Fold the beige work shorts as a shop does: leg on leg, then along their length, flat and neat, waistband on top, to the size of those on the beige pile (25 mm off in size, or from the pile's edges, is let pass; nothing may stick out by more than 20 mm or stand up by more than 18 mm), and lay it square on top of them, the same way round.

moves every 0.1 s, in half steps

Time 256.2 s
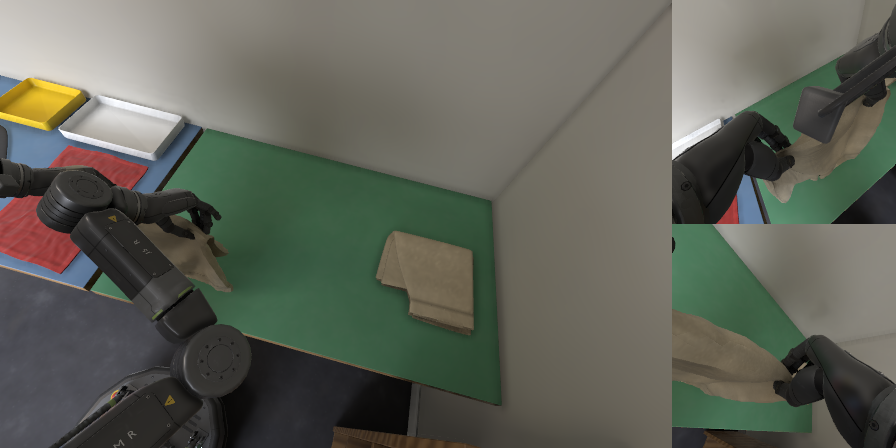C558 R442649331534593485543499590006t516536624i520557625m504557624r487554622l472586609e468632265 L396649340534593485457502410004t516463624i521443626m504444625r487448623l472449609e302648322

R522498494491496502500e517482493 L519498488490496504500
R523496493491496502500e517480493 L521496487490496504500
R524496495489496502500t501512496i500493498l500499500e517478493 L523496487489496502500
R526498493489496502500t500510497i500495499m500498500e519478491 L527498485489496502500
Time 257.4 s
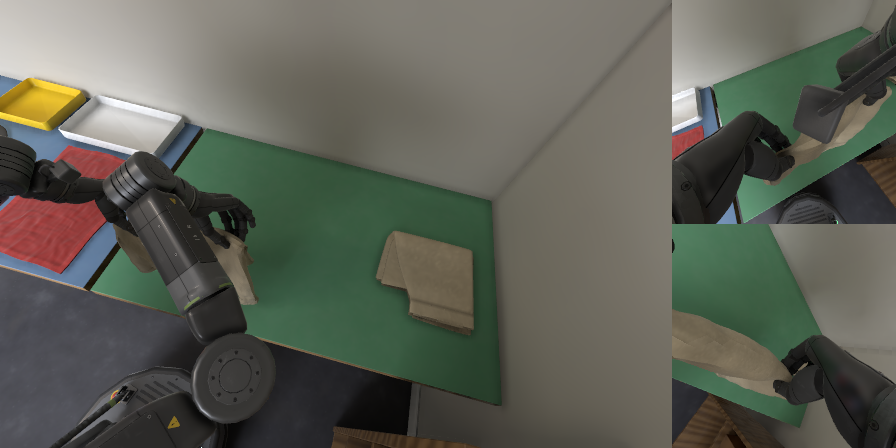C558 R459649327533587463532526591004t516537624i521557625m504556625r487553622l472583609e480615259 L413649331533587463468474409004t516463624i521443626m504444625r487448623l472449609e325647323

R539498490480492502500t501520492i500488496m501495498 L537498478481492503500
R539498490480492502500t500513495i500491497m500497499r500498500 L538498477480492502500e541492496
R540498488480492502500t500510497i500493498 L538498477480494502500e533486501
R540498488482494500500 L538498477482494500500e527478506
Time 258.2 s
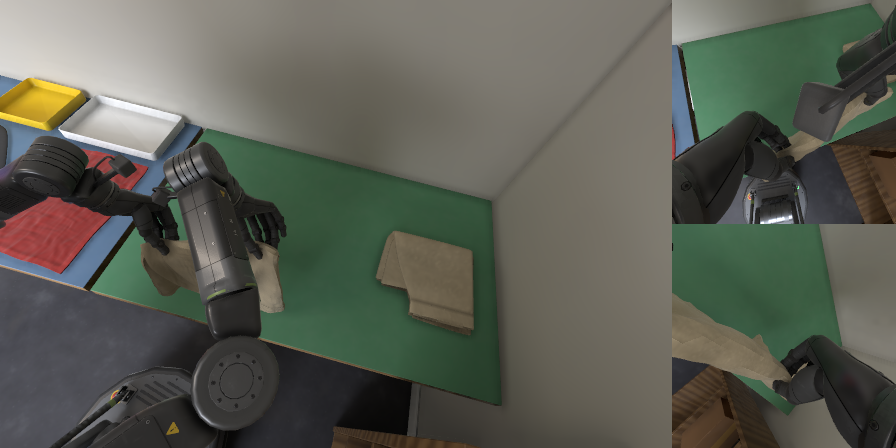C558 R478649322537573443522553582005t517536624i521556626m504556625r488552622l472583609e481611257 L432649320537573443478447418004t516464624i521443626m504444625r487448623l472449609e339641324

R538498485480492499500 L539498474480492499500e522476504
R538500485480492499500 L539500474480492499500e523480501
R536500484480494499500 L537500473480492499500e529490493
R536498484480494499500 L537498473480492499500e532500488
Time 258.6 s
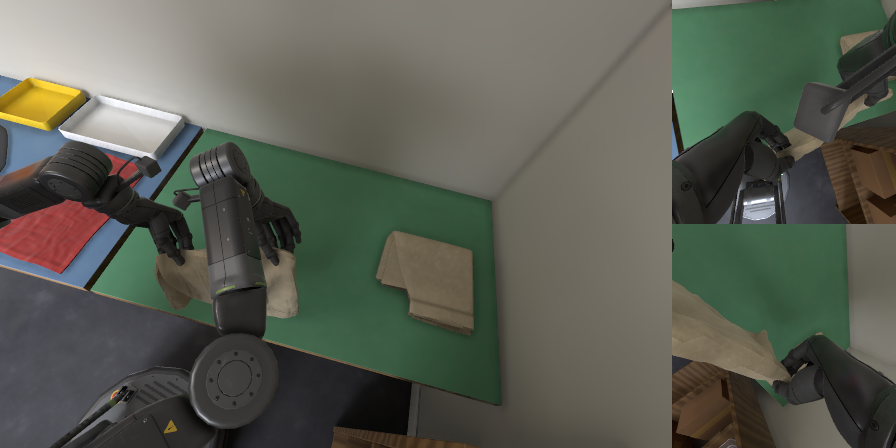C558 R486650319540564435518564574005t517536624i520556626m504556625r488552622l472583609e481610258 L440649315540565435482436425004t516464624i521444626m504444625r487448623l472449609e344637324

R535498485482492497500 L537498473480494499500e534504484
R535498485482492497500 L536500474480494499500
R532496485482492497500 L533500474482492497500
R532498485482494497500 L531500475482492497500
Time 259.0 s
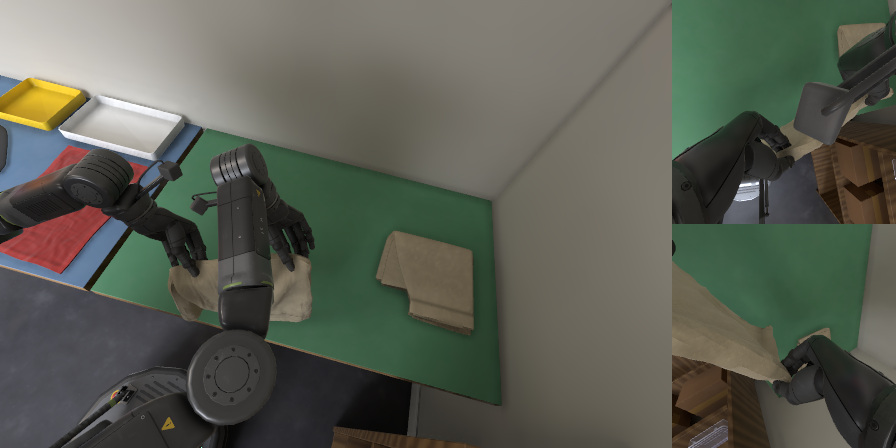C558 R494649316545555429515574566005t517536624i520556626m504556625r488552622l472583609e481609258 L448650310544555429485427434004t515464624i521444626m504444625r487448623l472449609e350638321

R529498485483494496500 L530498476483494496500
R529500485483494496500 L530498476483494496500e520496490
R528500486485494498500 L529500475485494498500e514486498
R526498488485494498500 L527498479485494498500e513482502
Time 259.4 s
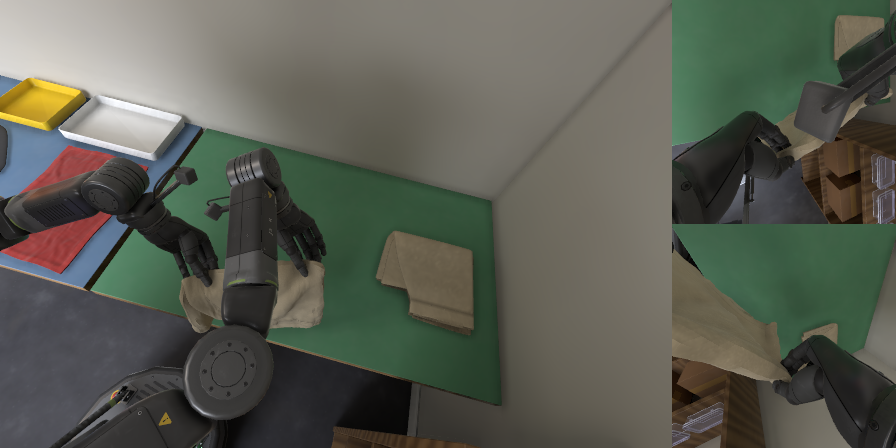C558 R500650313548546425514580559005t517536624i520556626m504556625r488552622l472583609e480608259 L454650305548547426486420441004t515464624i521444626m504444625r487448623l472449609e354638319

R523498487487494498500 L525498480487496498500e511480504
R521498487487496498500 L523498480487496498500e510482502
R521496487489496496500 L521498482487496498500i499516494e510486499
R518498490489496496500 L518498484489494496500e511492498
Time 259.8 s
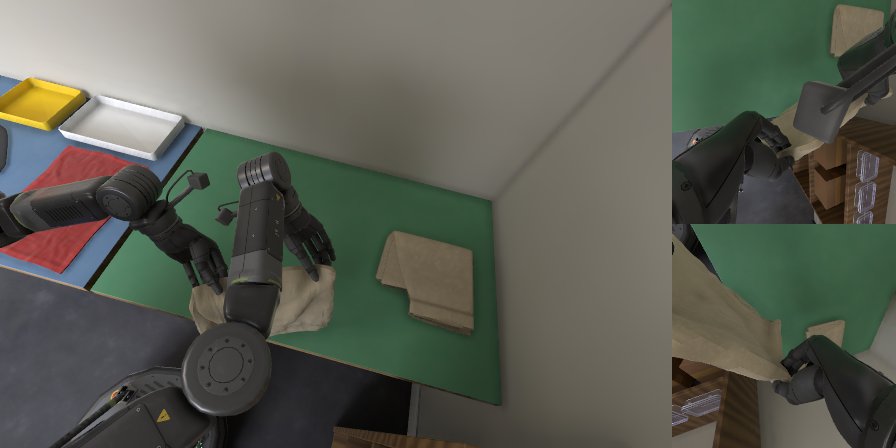C558 R505650311551539423513585552005t517536624i520556626m504556625r488552622l472583609e479608260 L460650301551539423487415449004t515464624i521444626m504444625r487448623l472449609e357634319

R516498491490496498500 L517500485490496498500e510494496
R513498491490496498500 L514498485490496498500r500503499e510494496
R511496491493496498500 L512498487493496498500e509492498
R508496493493498498500 L509496489495498497500e507492499
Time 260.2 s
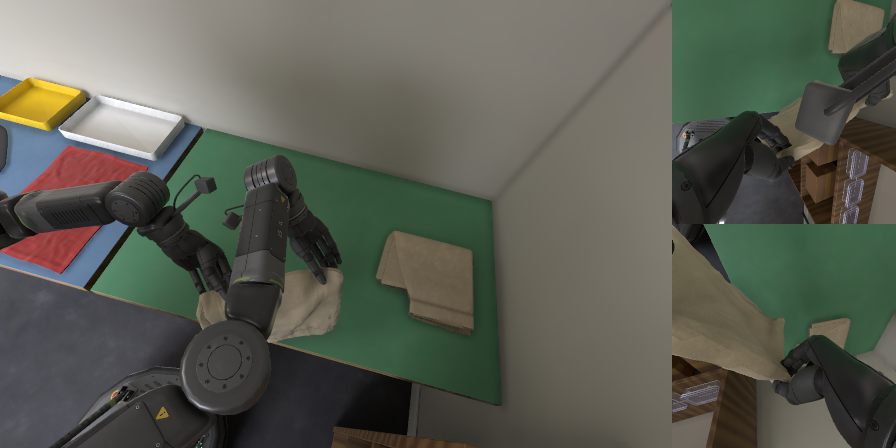C558 R509650309554533422513588546005t517536624i520556626m504556625r488551622l472583609e479608260 L464650298554533422487412454004t515464624i521444626m504444625r487448623l472449609e358633319

R505496496 L505496493e506492500
L500498497497500500500e504496499
Le503500497
hold
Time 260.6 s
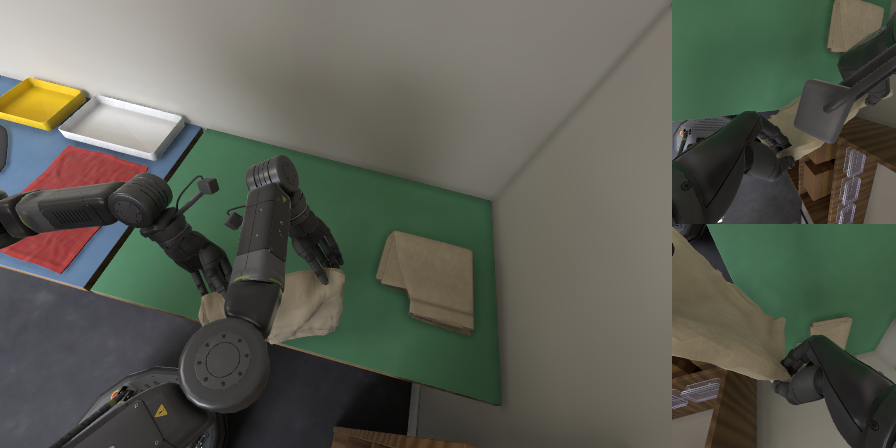C558 R510649309554531422513588545005t517536624i520556626m504556625r488551622l472583609e479608261 L465650298554532422487412455004t515464624i521444626m504444625r487448623l472449609e359632319

hold
R497498497
L494496500
L492496499
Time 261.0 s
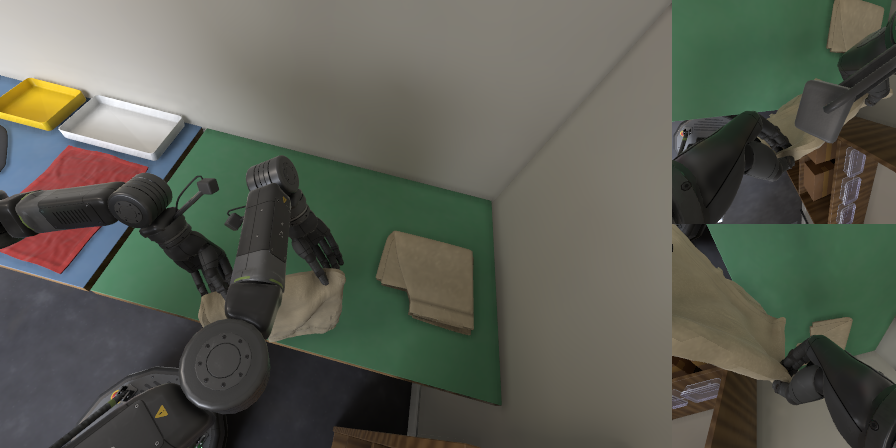C558 R510650309554531422513588545005t517536624i520556626m504556625r488551622l472583609e479608260 L465650298554532422487412455004t515464624i521444626m504444625r487448623l472449609e359632319

hold
hold
hold
hold
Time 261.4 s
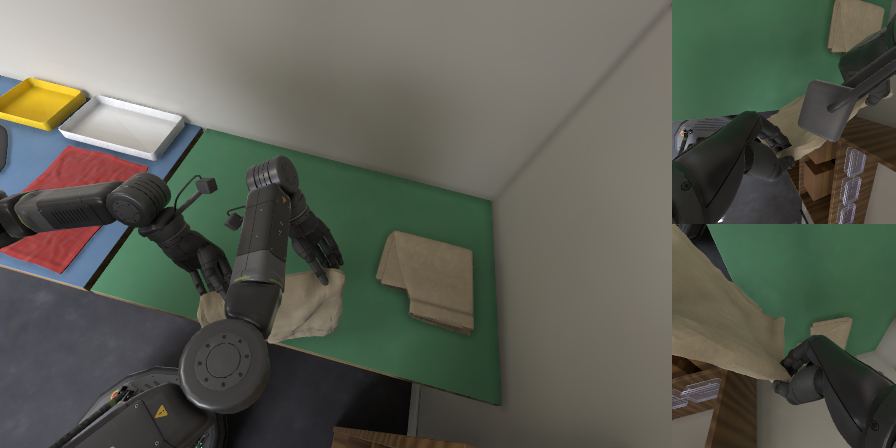C558 R510650309554531422513588545005t517536624i520556626m504556625r488551622l472583609e479608260 L465650298554532422487412455004t515464624i521444626m504444625r487448623l472449609e358633319

hold
hold
hold
hold
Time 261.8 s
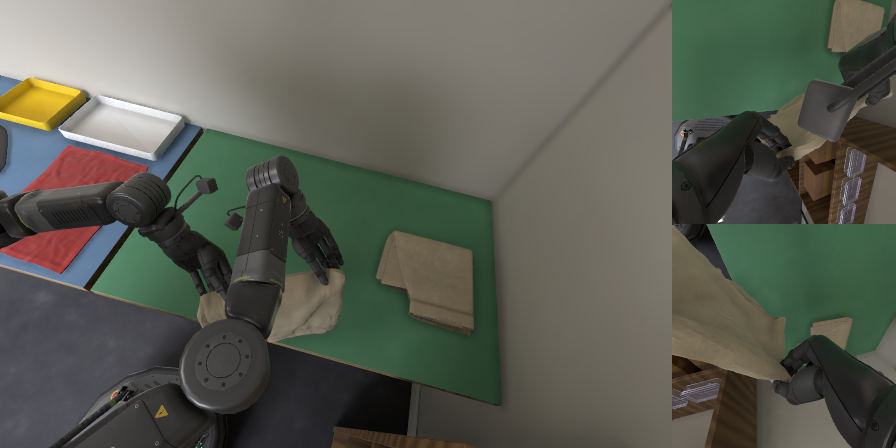C558 R510650309554531422513588545005t517536624i520556626m504556625r488551622l472583609e479608260 L465650298554532422487412455004t515464624i521444626m504444625r487448623l472449609e358633319

hold
hold
hold
hold
hold
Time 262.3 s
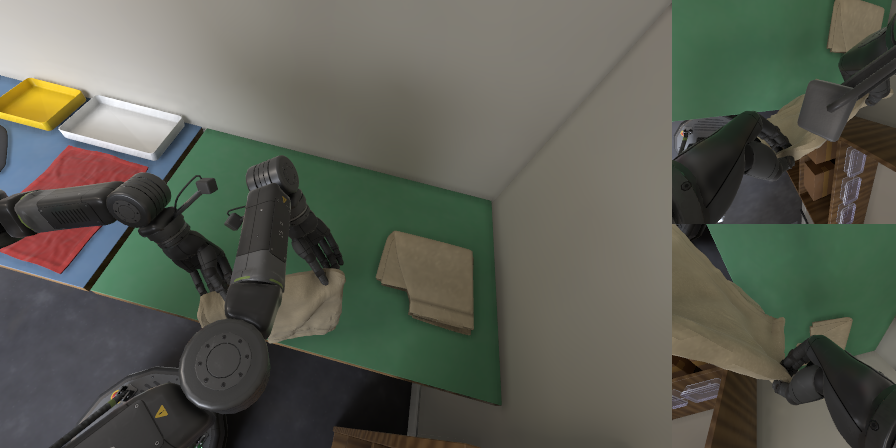C558 R510650309554531422513588545005t517536624i520556626m504556625r488551622l472583609e479608260 L465650298554532422487412455004t515464624i521444626m504444625r487448623l472449609e358633319

hold
hold
hold
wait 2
B501500500
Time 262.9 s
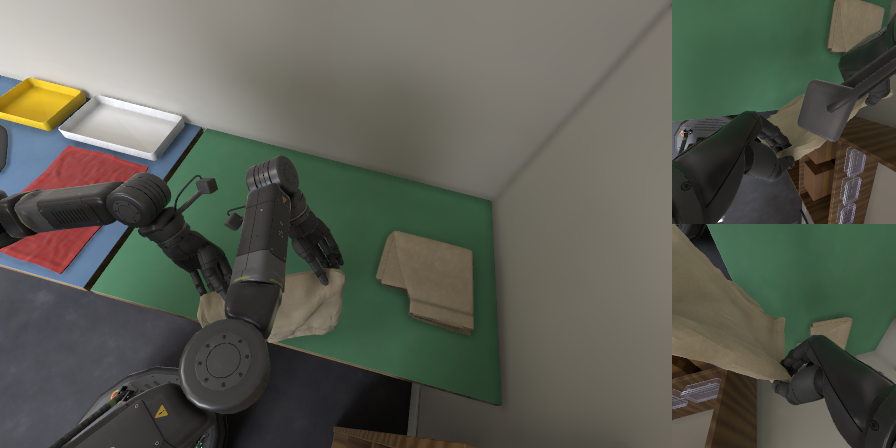C558 R510650309554531422513588545005t517536624i520556626m504556625r488551622l472583609e479608260 L465650298554532422487412455004t515464624i521444626m504444625r487448623l472449609e358633319

B502500499
hold
B503499498
B504499498
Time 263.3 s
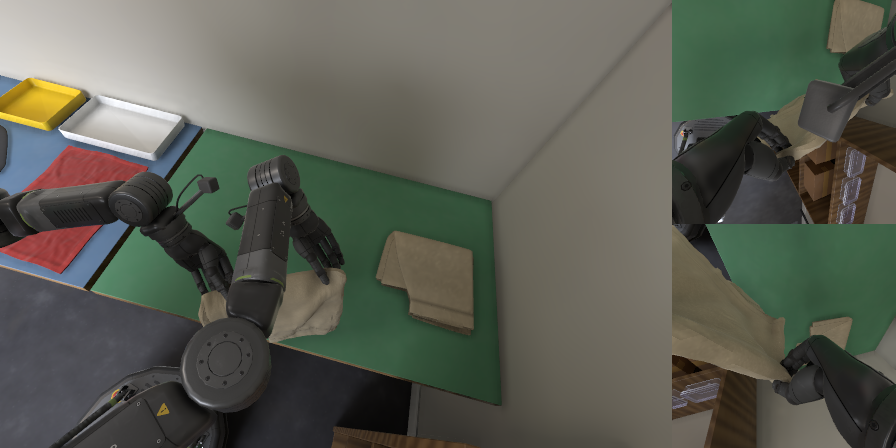C558 R511650309554531422513588545005t517536624i520556626m504556625r488551622l472583609e479608261 L465650299554532422487412455004t515464624i521444626m504444625r487448623l472449609e359633319

B504499498
B504499498
B505499497
B506499496
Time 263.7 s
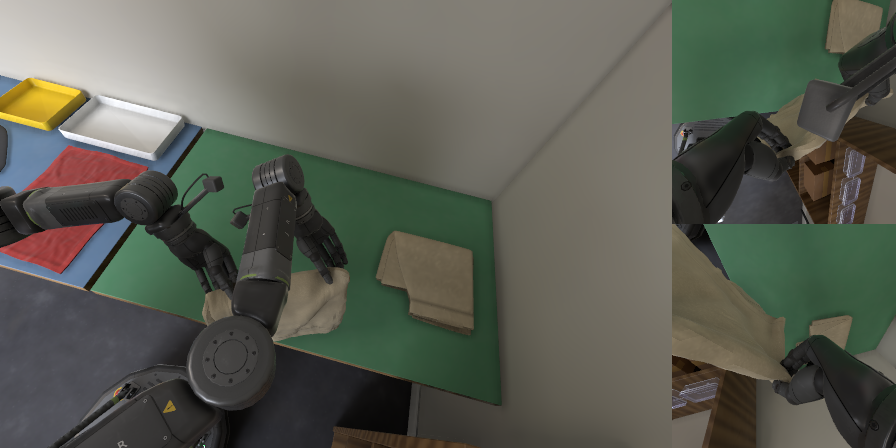C558 R513650309553531421514588545005t517536624i520556626m504556625r488551622l472583609e481608262 L467650299553532421486412455004t515464624i521444626m504444625r487448623l472449609e361633321

B506499496
B507498496
B508498496
B508498495
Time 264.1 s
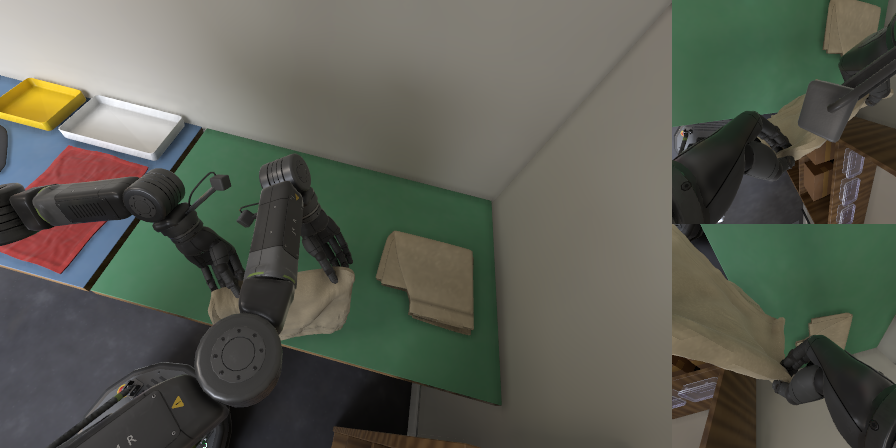C558 R515650310552531421514588545005t517536624i520556626m504556625r488551622l472583609e483608263 L470650300552532421486412455004t515464624i521444626m504444625r487448623l472449609e364633323

B508499495
B509498495
B510498494
B510498494
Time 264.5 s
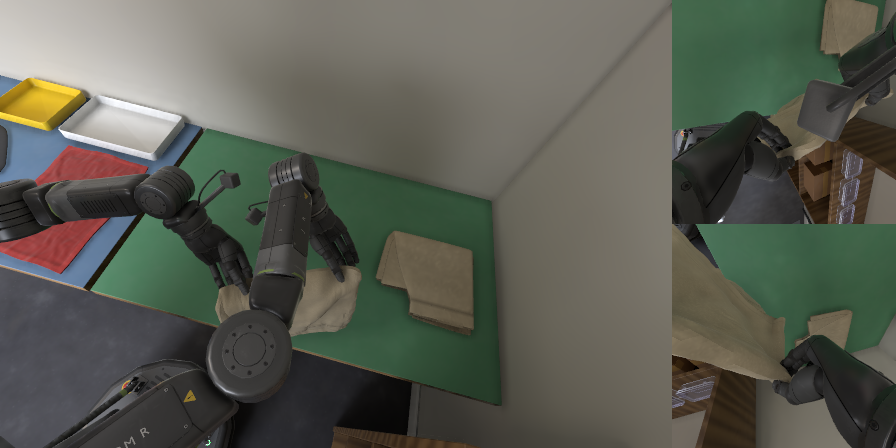C558 R519649311551531420515588544005t517536624i520556626m504556625r488551622l472583609e486608264 L473650302551532420485412456004t515464624i521444626m504444625r487448623l472449609e367633326

B511498493
B511497494
B512497493
B512497493
